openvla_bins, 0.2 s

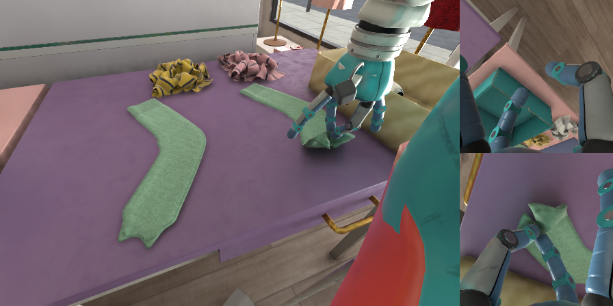R 183 -40 348, 0 71 70, -12 -69 71, 0, tips 0 -5 124, 76 0 122, 0 7 123, -76 0 122. L -323 84 -107, -2 71 71, 44 64 -63, 30, tips 0 22 123, 95 0 110, 0 -21 123, -93 0 111. Base. Head -45 45. Camera 1086, 0 -71 -71

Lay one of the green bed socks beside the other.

124 108 124 128 128 128 1 128 128 128 128 128 128 128 128 128 128 128 128 128 128 128 128 128 128 60 128 128 128 128 128 128 128 128 128 128 128 128 128 128 128 128 128
